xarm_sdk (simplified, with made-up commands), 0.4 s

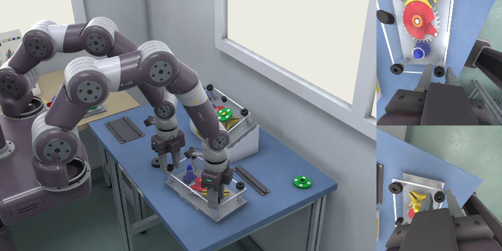R 448 -280 79, 0 0 -100, -83 -56 0, 36. L 413 -68 79, -1 -1 -100, -100 -5 1, 36. Base. Camera -115 -1154 998, 41 74 -54, 86 -51 -4
right.set_servo_cartesian([447.8, -280.5, 79.3, -180.0, 0.2, -55.6])
right.set_gripper_position(327)
left.set_servo_cartesian([412.5, -67.6, 79.3, 179.4, -0.3, -86.9])
left.set_gripper_position(322)
base.move(0.0, 0.0, 0.0)

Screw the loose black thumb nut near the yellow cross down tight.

right.set_servo_cartesian([447.4, -280.1, 78.8, -179.9, 0.3, -8.0])
left.set_servo_cartesian([412.4, -67.5, 79.6, 179.4, 0.2, -42.6])
